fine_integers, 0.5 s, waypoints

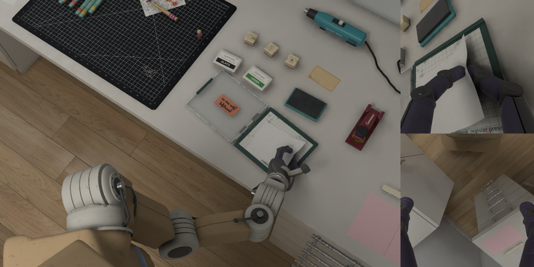R 282 -25 364, 0 0 -100, 0 100 0, 126, tips 0 -74 146, 0 74 147. L 487 457 31, 47 65 -60, 38 -76 -53, 0, tips 0 5 147, 0 -9 149. Camera 217 -27 1402, 2 40 -92, 98 -17 -5
28240,-2465,36448,6,-31394,30,12610,0,-7439,14612,0,7363,14674,48679,45732,3063,-23199,-2595,-7830,0,0,507,14698,0,-903,14853

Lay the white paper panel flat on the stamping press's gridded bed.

28231,-2457,36454,5,-31404,17,12610,0,-7436,14613,0,7360,14675,48826,46297,2897,-24006,-1452,-8846,0,0,-395,14197,0,700,14052
